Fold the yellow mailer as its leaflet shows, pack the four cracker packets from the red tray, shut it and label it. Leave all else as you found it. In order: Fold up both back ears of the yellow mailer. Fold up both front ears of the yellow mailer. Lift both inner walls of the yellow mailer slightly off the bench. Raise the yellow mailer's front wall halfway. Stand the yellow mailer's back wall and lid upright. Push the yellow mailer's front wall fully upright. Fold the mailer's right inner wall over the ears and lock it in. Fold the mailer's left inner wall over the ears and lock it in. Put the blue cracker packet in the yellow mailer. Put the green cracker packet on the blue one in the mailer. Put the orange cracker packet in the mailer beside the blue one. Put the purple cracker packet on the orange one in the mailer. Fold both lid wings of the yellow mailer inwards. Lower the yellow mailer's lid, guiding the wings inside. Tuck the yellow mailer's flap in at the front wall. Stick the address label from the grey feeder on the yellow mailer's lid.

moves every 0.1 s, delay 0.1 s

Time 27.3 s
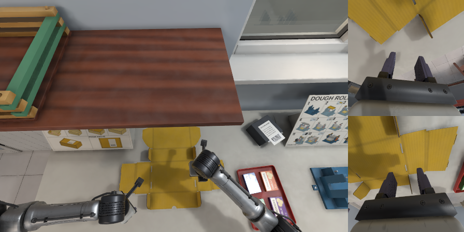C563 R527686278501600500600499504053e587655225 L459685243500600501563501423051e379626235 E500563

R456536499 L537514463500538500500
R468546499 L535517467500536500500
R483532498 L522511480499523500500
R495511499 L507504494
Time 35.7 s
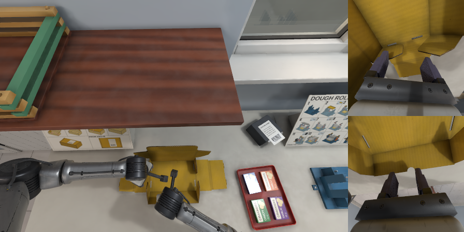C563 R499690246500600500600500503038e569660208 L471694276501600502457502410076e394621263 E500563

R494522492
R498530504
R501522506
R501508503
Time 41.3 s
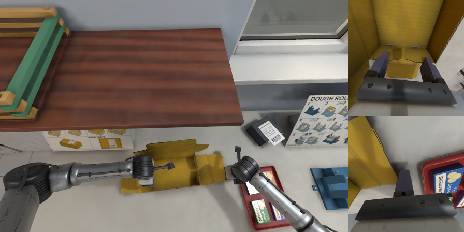C563 R572707278500600499600500503000e619641213 L476693276501600499503499400076e398627261 E500563

hold
hold
hold
R493501516500495500500
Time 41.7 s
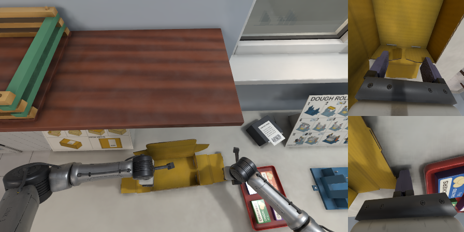C563 R572709277500600500600500503000e618642213 L476693276501600499503499400076e398627261 E500563

R488500532500490500500
R489491525
R492483507500497500500 L498509497501500500500
R492479497 L499509496
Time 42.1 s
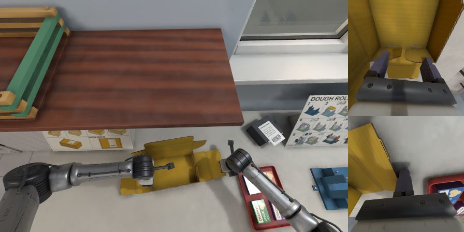C563 R568707287500600500599500511000e614643221 L476693276500600499503499400076e398627261 E500563

R490477497
R487477497
R484477497e499499506
R481478496
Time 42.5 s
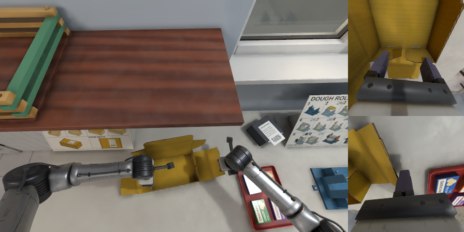C563 R564698286500600500599500513000e615643223 L476693276501600500503499400076e398627261 E500563

R479479496500501500540 L499509496
R480481496500501500540
R481483496500500500540
R481485496500500500540
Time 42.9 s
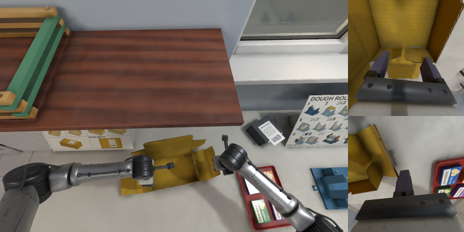C563 R556689285500600500599500512000e612644226 L476694276501600500503499400076e398627261 E500563

R479488497500500501540
R477492496500500501540
R476495495500500500540
R475500496500501500536
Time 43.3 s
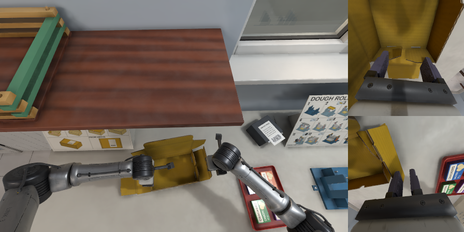C563 R547683284500600500599500513024e607646228 L476694276501600499503499400076e398627261 E500563

R475504496
R476508496500500500500
R478511496
R482512497
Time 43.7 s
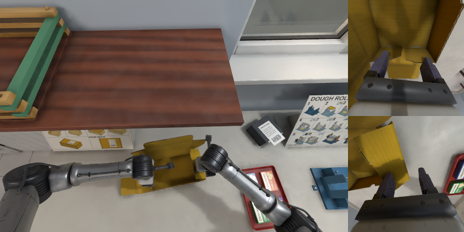C563 R536684283500600500599500512060e598650230 L476694276501600499503499400076e398627261 E500563

R486512497
R491514498
R495515498
R499517498
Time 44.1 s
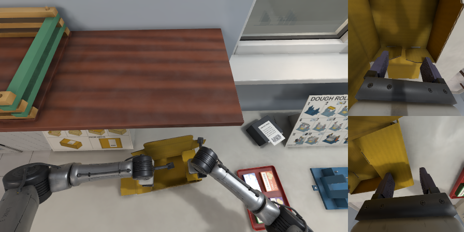C563 R530689282500600500599500513060e593652231 L476694276501600499503499400076e398627261 E500563

R502518499
R504518499
R504516498500500500460
R504513498500500500460
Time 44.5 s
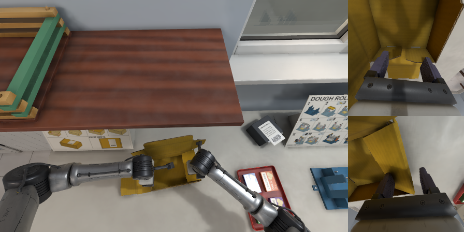C563 R530696282500600500599500512060e592652229 L476694276501600499503499400076e398627261 E500563

R504510498499500499460
R505509498
R504507498
R503506498
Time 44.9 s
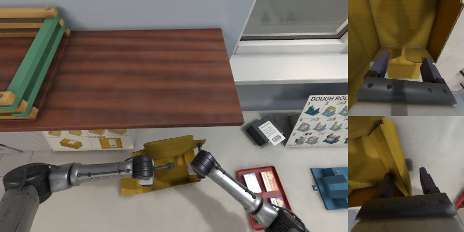C563 R531700282499600500599500513060e593652228 L476694276501600499503499400076e398627261 E500563

R502506498
R501505498500500500460
R503505498500501499460
R505505499500501499467
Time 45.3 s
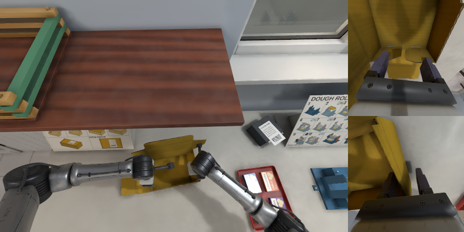C563 R530703282499600500599501513040e593653228 L476694276501600500503499400076e399627261 E500563

R506506500
R507508500
R506510500
R505513500
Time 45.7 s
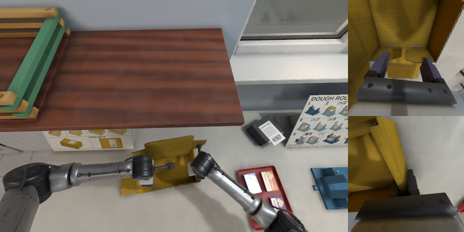C563 R530704282498600500599502513011e592653227 L476694276501600499503499400076e398627261 E500563

R505516499
R505515499499502499496
R505514498
R505515498
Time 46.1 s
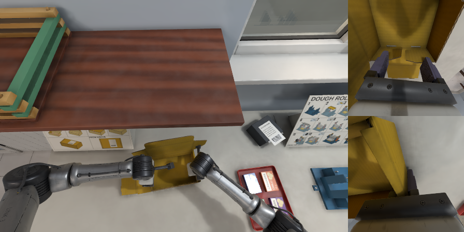C563 R530707282500600501599500514010e592653228 L476694276501600499503499400076e398627261 E500563

R504517498
R504516498
hold
hold
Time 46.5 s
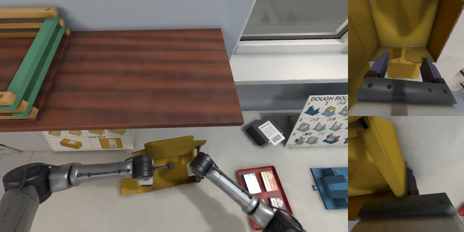C563 R530708282500600500599500514010e591653228 L476694276501600499503499400076e398627261 E500563

hold
hold
L499497501501493501460
R504513498 L497486504501485501460e496496501
L489481502501478500460e487494495
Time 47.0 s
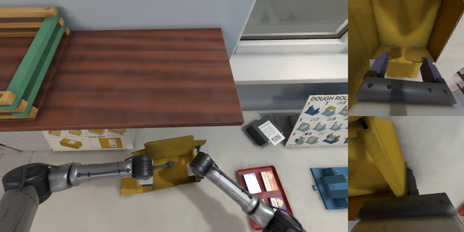C563 R530708283499600500599501514010e591653228 L476692277500600500510500401076e398627261 E500563

R503512498 L478482495500472500500e478494485
R503511498 L466489487499467500460e469493474
L458494485500464500460e463490467
R502510498 L456500487500464500460
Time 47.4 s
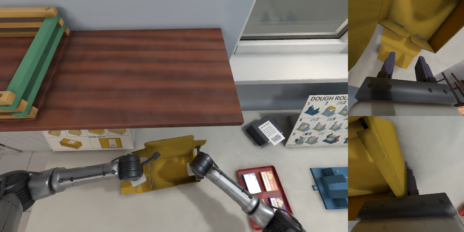C563 R530708282499600500599501514010e591653228 L464686274500600500552500415044e389624254 E500563

L459506490500464500460
R502509498 L461511492500463500500
R502508498 L462515493500463500500
R501508498 L466519495500464500500
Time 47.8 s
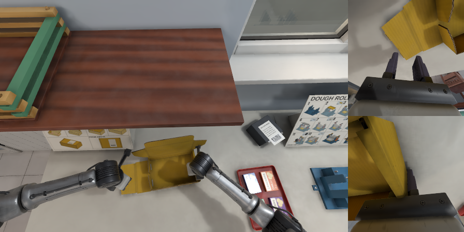C563 R530708283500600500599500513010e591653228 L446688270500600500590500455036e376619240 E500563

R501507498 L472521495500464500500
L480523496500465500500
R500506498 L488525498500469500500e501507490
R500505498 L497530499500482500500
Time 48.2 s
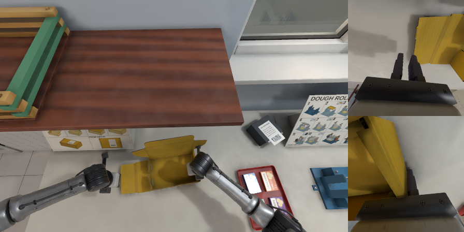C563 R531708283500600500599500513010e591653228 L435698268500600500600500508012e371618230 E500563

L502532500500494500500
L503521499
L501507499
R500505498500501500497
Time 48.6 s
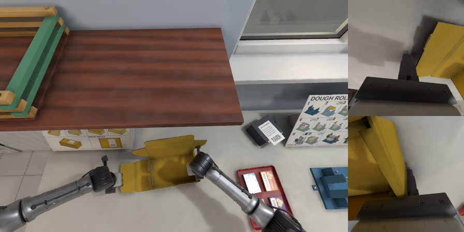C563 R531708283500600500599500513010e591653228 L435708269500600500598500518000e374624229 E500563

R499505498500501500497
hold
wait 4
L507501507500501500500
L514501513500503500500
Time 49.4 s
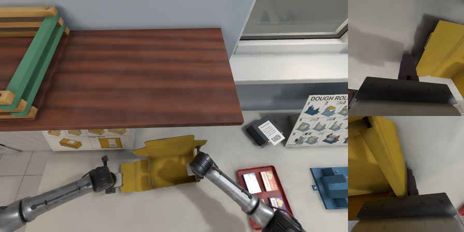C563 R531708283500600500599500513010e591653228 L435708268500600500598500518000e374624229 E500563

L513494510
L509485503
L510480501
L512478501
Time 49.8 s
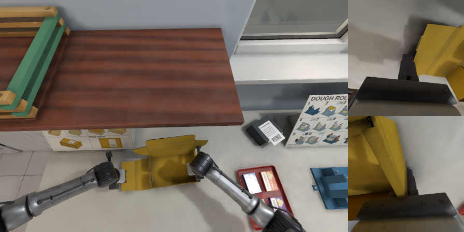C563 R531708283500600500599500513009e591653228 L439705272500600500599500515000e377625232 E500563

L514477502
L516477502
L519478502
L521479502500500500540
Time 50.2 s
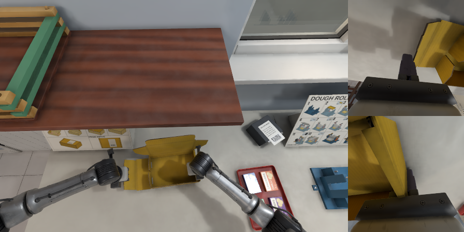C563 R531708283500600500599500512009e591653228 L445695273500600500599500515000e377625234 E500563

L520481502500500500540e509503513
L518482502500500500540
L519485502500499500540
L520488502500499500540
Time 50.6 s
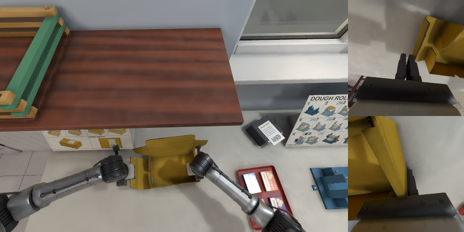C563 R531708283500600500599500512009e591653228 L454686275500600500599500515010e381626239 E500563

L522492503500500500540
L523495504500500500532
L524499504
L524503503
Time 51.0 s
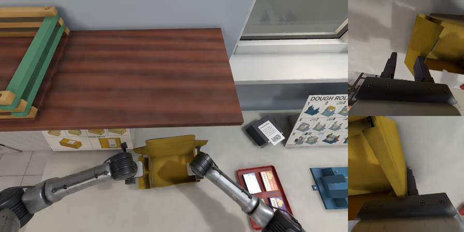C563 R531708283500600500599500512009e591653228 L463682276500600500599500515046e388630244 E500563

L523508503
L521511503
L518512503
L513512502
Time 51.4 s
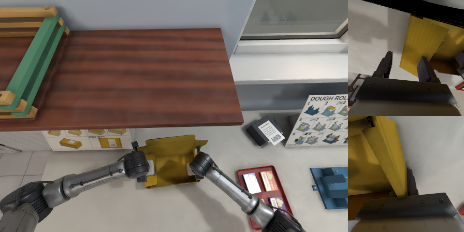C563 R531708283500600500599500512009e590653228 L473685278500600500599500515060e397635248 E500563

L508514501
L504515500
L501517499e503502500
L498518499
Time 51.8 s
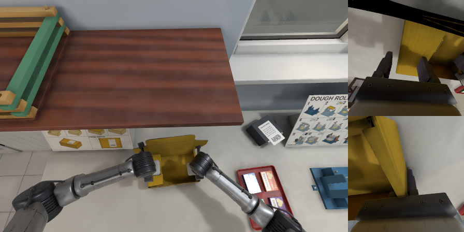C563 R531708283500600500599500512009e590653228 L478691278500600500599500515060e402638248 E500563

L495517498
L495515498500500500460
L495512498500500500460
L497509499500500501460
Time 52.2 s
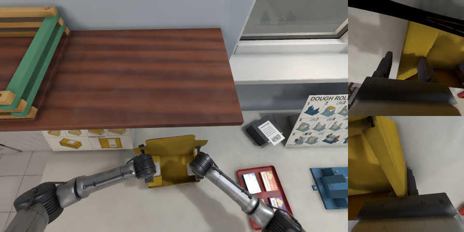C563 R531708283500600500599500512009e591653228 L477698278500600500599500516060e402639247 E500563

L496509498
L495508498499500501460
L494506498499500501460
L497505499
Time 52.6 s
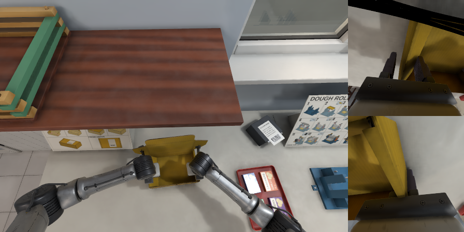C563 R531708283500600500599500512009e590653228 L476701278500600500599499515039e402640246 E500563

R500505498 L496505499
L495506499
L496506499
L499507500
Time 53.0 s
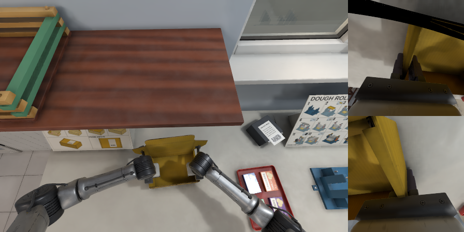C563 R530708282500600500599500512009e591653228 L476702278500600500599500514014e403640246 E500563

L499510500
L500513499
L500514499500498500500
L501514499500498500490
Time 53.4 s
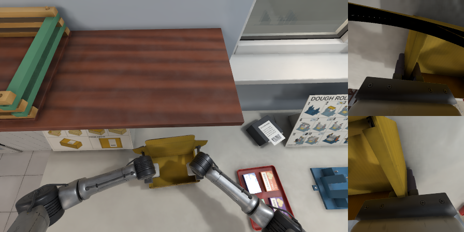C563 R530708282500600500599500512009e591653228 L476705278500600500599500514011e403640245 E500563

L501513498
L501513498
L502514498500498499497
L502517498
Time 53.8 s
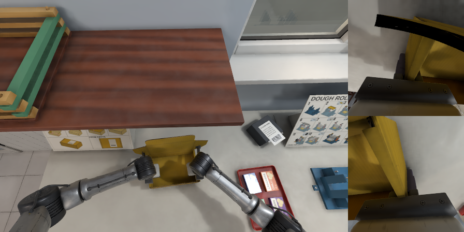C563 R530708282500600500599500512009e591653228 L475707278500600500599500514009e404641245 E500563

hold
hold
hold
hold
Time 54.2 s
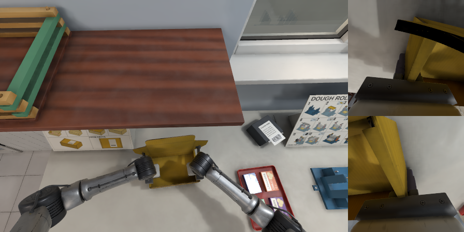C563 R530708282500600500599500512009e591653228 L475708278500600500599500514010e404641245 E500563

hold
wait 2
R501505498500500500519 L501514498500498500519
hold
hold
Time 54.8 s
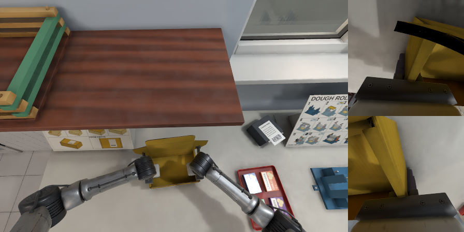C563 R530708282500600500599500512009e591653228 L475708278500600500599500514009e404641245 E500563

hold
L501513498
hold
hold
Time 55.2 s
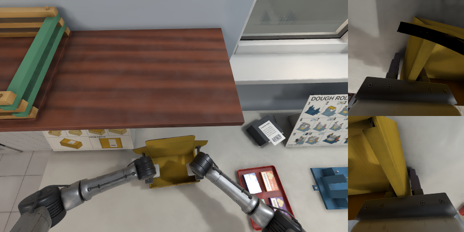C563 R530708282500600500599500513026e591653228 L476708278500600500599500514028e404641245 E500563

hold
R501492501 L501501498
R501470505e505496510 L500480500500499501500
R500454509500500500540 L501461501500500500500
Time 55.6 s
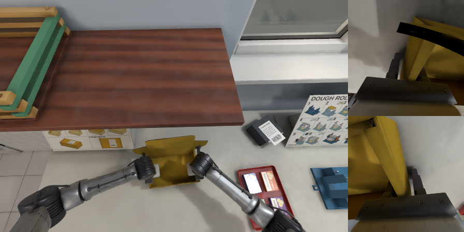C563 R531707283500600500599500512028e591653228 L475708278500600500599500514028e404641245 E500563

R501455511500499500540 L499454505500501500500e490486512
R518465510500499500540 L496458505501501494500
R548476506500500500540 L494464504502500483500
R569486498500499500539 L486469502503500474500
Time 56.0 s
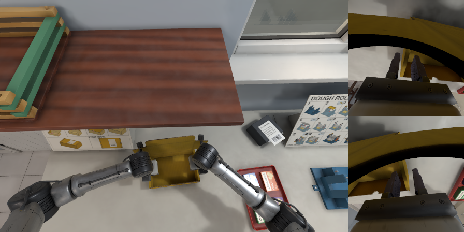C563 R534689287500600500599500513036e595650233 L475690280504600501599496513028e398636248 E500563

R575495486500498500500 L474471503503500470500
R569502476500498500500 L462474504503500469500
R562504471500498500500 L456479504504500471500
R558504470500498500500 L458483504504500475500
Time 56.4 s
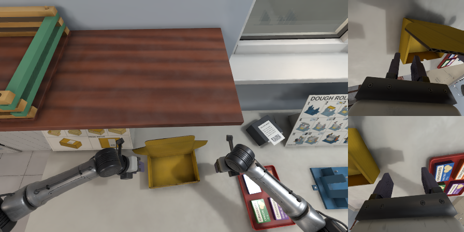C563 R564685282500600500599500515072e620639222 L464677281544590505589456512028e376623235 E500563

R554505474500498500500 L475490504503500485500
R549510480
R540521488500499499500 L501501501
R529529494
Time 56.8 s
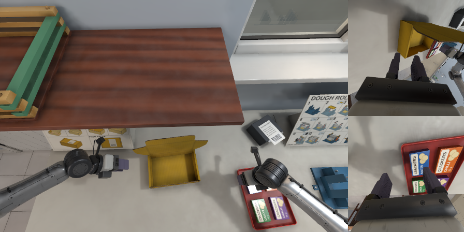C563 R588688270499600500598500518075e637623208 L453672282564576509576436510028e365611227 E500563

R513520497
hold
hold
hold
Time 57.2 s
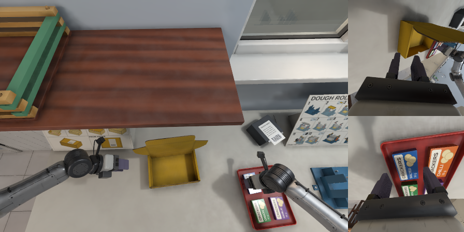C563 R595695269500600500598500519075e639621205 L453672282564577508576436510028e366611227 E500563

R500501500
hold
L501500501
hold
